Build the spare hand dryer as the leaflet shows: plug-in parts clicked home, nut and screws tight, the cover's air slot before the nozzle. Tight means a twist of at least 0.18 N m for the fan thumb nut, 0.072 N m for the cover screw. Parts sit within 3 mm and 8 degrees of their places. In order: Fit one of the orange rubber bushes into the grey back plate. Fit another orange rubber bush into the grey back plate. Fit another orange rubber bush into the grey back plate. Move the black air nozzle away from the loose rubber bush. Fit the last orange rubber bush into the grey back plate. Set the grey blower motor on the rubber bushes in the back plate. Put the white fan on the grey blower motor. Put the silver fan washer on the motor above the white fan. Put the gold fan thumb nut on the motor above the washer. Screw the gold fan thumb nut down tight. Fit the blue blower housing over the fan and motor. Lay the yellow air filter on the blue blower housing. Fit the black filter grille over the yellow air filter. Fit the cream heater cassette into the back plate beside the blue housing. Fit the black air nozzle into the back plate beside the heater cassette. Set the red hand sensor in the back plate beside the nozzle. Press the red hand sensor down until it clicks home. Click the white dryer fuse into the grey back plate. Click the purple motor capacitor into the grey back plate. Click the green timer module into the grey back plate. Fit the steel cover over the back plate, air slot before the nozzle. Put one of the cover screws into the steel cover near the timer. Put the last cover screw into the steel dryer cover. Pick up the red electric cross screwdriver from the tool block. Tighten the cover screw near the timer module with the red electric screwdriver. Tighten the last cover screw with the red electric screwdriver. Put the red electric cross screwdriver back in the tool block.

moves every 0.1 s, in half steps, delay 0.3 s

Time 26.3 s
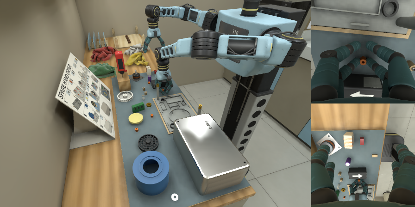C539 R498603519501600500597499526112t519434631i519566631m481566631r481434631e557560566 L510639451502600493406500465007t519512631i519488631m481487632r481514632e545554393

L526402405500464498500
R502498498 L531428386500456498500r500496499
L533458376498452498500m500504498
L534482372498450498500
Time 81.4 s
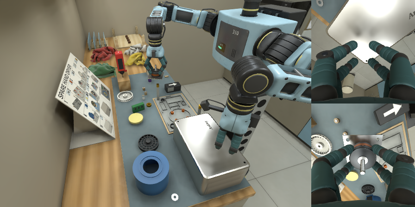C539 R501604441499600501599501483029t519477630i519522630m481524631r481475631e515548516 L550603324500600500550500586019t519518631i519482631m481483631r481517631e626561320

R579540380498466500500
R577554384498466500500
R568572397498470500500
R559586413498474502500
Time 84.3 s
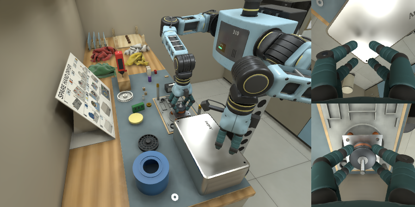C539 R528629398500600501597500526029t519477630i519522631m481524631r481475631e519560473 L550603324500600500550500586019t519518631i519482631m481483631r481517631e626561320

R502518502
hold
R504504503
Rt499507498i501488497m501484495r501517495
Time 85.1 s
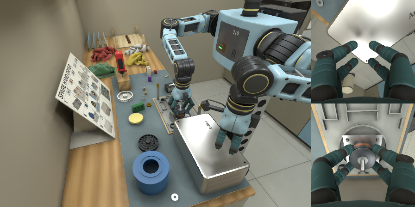C539 R528634398500600501597500526029t519477630i519522631m481524631r481475631e519562472 L550603324500600500550500586019t519518631i519482631m481483631r481517631e626561320

R502498502t500503500i500496499m500494499r500506499
R502496502t500499500i500501500m500501500r500499500
Rt500497500i500503500m500503500r500497500
R502496502t500495500i500505500m500504500r500496500
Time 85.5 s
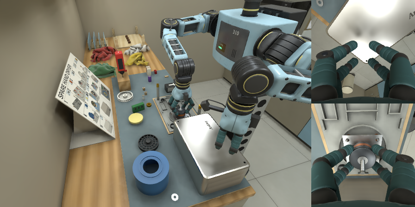C539 R528634398500600501597500526029t519477630i519522631m481524631r481475631e519562472 L550603324500600500550500586019t519518631i519482631m481483631r481517631e626561320

Rm500504500
hold
Ri500503500
Rt500499500i500503500
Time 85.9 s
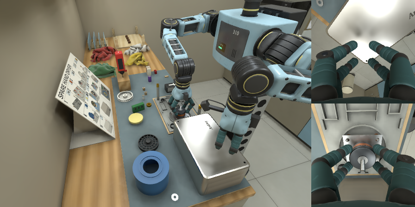C539 R528633398500600501597500526036t519473631i519525631m481527631r481472631e519562472 L550603324500600500550500586019t519518631i519482631m481483631r481517631e626561320

Rt500498500m500501500
hold
R502490502
R502466502
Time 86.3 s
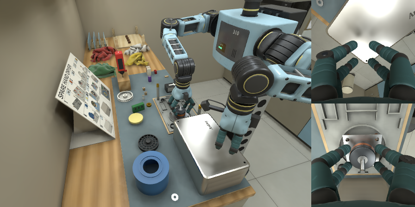C539 R528633398500600501597500526042t519471631i519529631m481529631r481470631e519562472 L550603324500600500550500586019t519518631i519482631m481483631r481517631e626561320

R495438507500502500500t500490500i500510500m500510500r500490500
R481410515500504500500t500479500i500522500m500522500r500478500
R462400528498508500500t500477500i500524500m500524500r500476500
R435406545498514500500
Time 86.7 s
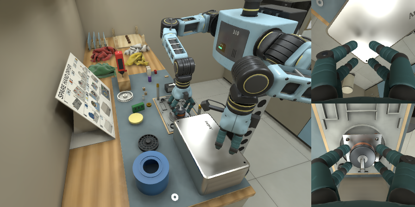C539 R528631398500600501597500526045t519469631i519530631m481530631r481470631e519560473 L550603324500600500550500586019t519518631i519482631m481483631r481517631e626561320

R412424559496518499500
R393448570496522499500
R384466574496522499500
R382480576496524499500
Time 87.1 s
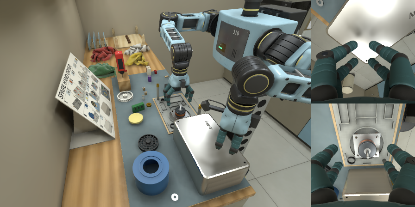C539 R521616402500600500598500521092t519445631i519554631m481553631r481447631e516553481 L550603324500600500550500586019t519518631i519482631m481483631r481517631e626561320

R382490576496524499500
R382500578496524501500
R382508578496524501500
R382516578496524501500
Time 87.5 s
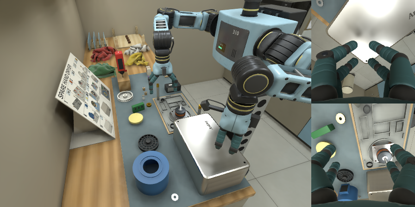C539 R505610412501600497600500510095t519444631i519555631m481555631r481445631e514552490 L550603324500600500550500586019t519518631i519482631m481483631r481517631e626561320

R382526576496524501500
R384536576496524501500
R388546575497524504500
R393558570497522504500
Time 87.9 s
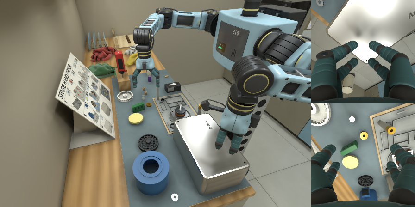C539 R486611424501600494600499496095t519444631i519555631m481555631r481445631e513554499 L550603324500600500550500586019t519518631i519482631m481483631r481517631e626561320

R403570563497520504500
R417586554497518504500
R437594543497514504500
R462586528
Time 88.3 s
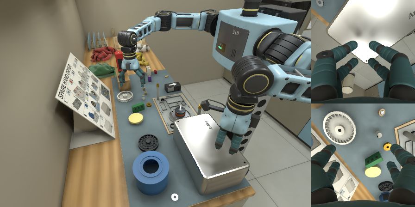C539 R467618436500600492599499483095t519444631i519555631m481555631r481445631e513558502 L550603324500600500550500586019t519518631i519482631m481483631r481517631e626561320

R481568515
R495540505
hold
hold
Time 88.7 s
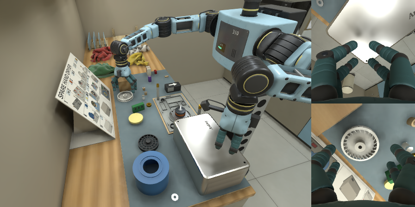C539 R455632444499600491597499475095t519444631i519555631m481555631r481445631e513566499 L550603324500600500550500586019t519518631i519482631m481483631r481517631e626561320

hold
hold
R502510500498502500500
R504520501
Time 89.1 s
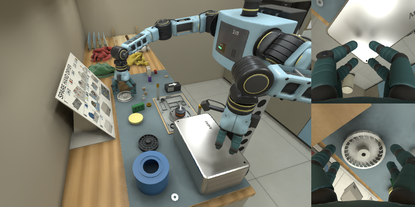C539 R454637444498600491597500475095t519444631i519555631m481555631r481445631e513568498 L550603324500600500550500586019t519518631i519482631m481483631r481517631e626561320

R504526501
R504524501500500502500
hold
R502508502
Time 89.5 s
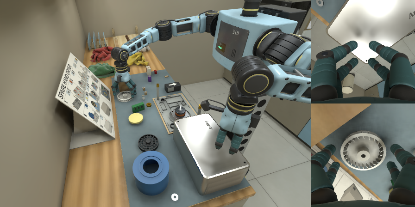C539 R454640444498600490597500474095t519444631i519555631m481555631r481445631e513570498 L550603324500600500550500586019t519518631i519482631m481483631r481517631e626561320

hold
Rt500506500i500495500m500495500r500505500
hold
Rt500506500i500495500m500495500r500505500
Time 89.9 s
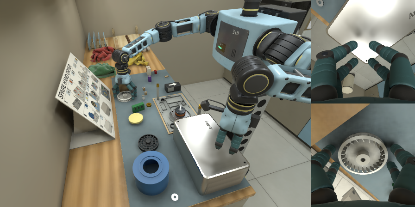C539 R454642444497600491597500474095t519444631i519555631m481555631r481445631e513571498 L550603324500600500550500586019t519518631i519482631m481483631r481517631e626561320

Rt500505500i500495500m500495500r500505500
Ri500495500m500495500r500505500
Rt500508501i500489501m500489501r500511501
Rt500515500i500478500m500478500r500521500
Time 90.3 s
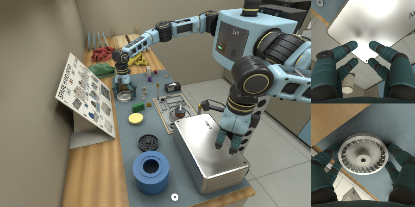C539 R454642444497600491597500474084t519451631i519551631m481551631r481449631e513571498 L550603324500600500550500586019t519518631i519482631m481483631r481517631e626561320

Rt500513500i500482500m500481500r500518500
Rt500510500i500486500m500485500r500514500
Rt500507500i500490500m500489500r500510500
Rt500505500i500493500m500492500r500507500
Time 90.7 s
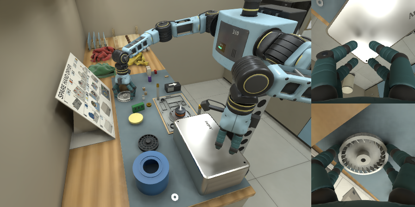C539 R454642444497600491597500474075t519455631i519546631m481546631r481454631e513571498 L550603324500600500550500586019t519518631i519482631m481483631r481517631e626561320

Rt499504500i500495500m500494500r500505500
Rt499503500i500496500m500495500r500503500
R504484503t500502500i500497500m500496500r500503500
R506460501
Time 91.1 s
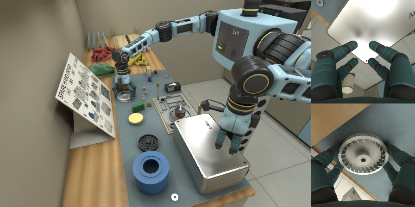C539 R454642444497600491597500474076t519455631i519547631m481547631r481454631e513571498 L550603324500600500550500586019t519518631i519482631m481483631r481517631e626561320

R518432493t500503500i500496500
R538406483i500495500m500495500r500504500
R561398467
R581400456
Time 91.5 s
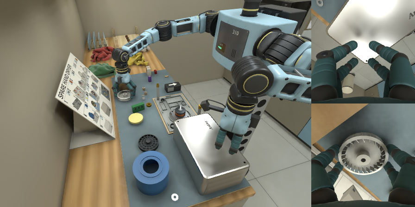C539 R455639444497600491597501474077t519454631i519547631m481547631r481453631e513570498 L550603324500600500550500586019t519518631i519482631m481483631r481517631e626561320

R598416445i500497500r500503500
R609430437t500502500i500498500m500497500e500456498
R616444434r500502500
R619454431m500498500r500501500
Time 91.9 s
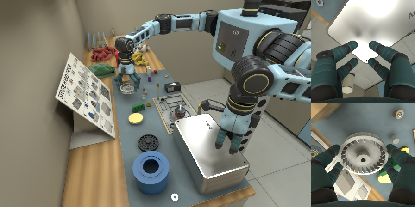C539 R464623438496599490596501474077t519454631i519547631m481547631r481453631e513562503 L550603324500600500550500586019t519518631i519482631m481483631r481517631e626561320

R623464429i500498500
R625472428
R625480428t500501500
R628486426i500499500
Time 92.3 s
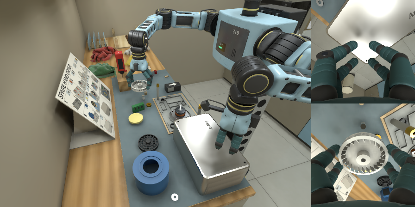C539 R481614427496599491596502474077t519454631i519547631m481548631r481453631e513555503 L550603324500600500550500586019t519518631i519482631m481483631r481517631e626560320

R628494426
R627502428
R623512429i500498501
R618524433m500497501
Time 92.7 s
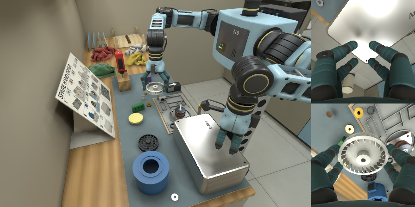C539 R501611414496600491596501474078t519454631i519548631m481548631r481453631e513553497 L550603324500600500550500586019t519518631i519482631m481483631r481517631e626560320

R600534443t500502501
R572542461t500503500i500496500m500496500r500503500
R541538479t500505500i500493500m500492500r500507500
R520526493t500509500i500488500m500487500r500512500
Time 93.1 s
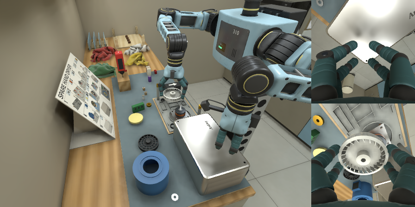C539 R521613402497600491597501474078t519454631i519548631m481548631r481453631e515552485 L550603324500600500550500586019t519518631i519482631m481483631r481517631e626560320

Rt500508500i500489500m500489500r500510500
Rt500505501i500493501m500492501r500507501
Rt500503501i500495501m500494501r500504501
Ri500496500m500496500r500503500
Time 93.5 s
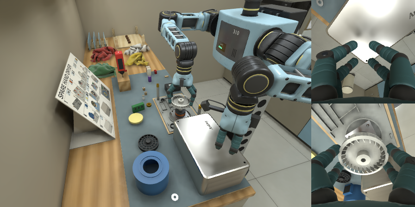C539 R527619398497600491597501474076t519455631i519546631m481547631r481454631e517555478 L550603324500600500550500586019t519518631i519482631m481483631r481517631e626560320

Rt499504500i500494500m500493500r500505500
R502500502502502500500t499508500i500489500m500488500r500511500
R502502502502502498500t500511500i500484500m500483500r500516500
R502504502t500510500i500486500m500485500r500514500
R502508502t500508500i500488500m500488500r500511500
R502512502t500506500i500491500m500490500r500509500
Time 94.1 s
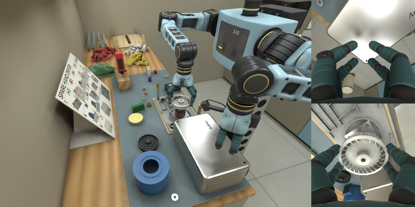C539 R528619398497600491597500474076t519454631i519546631m481547631r481454631e517555478 L550603324500600500550500586019t519518631i519482631m481483631r481517631e626560320

R502516502t500505500i500493500m500492500r500507500
R502522502t500504500i500494500m500493500r500505500
R502528502i500495500m500494500
R502530502
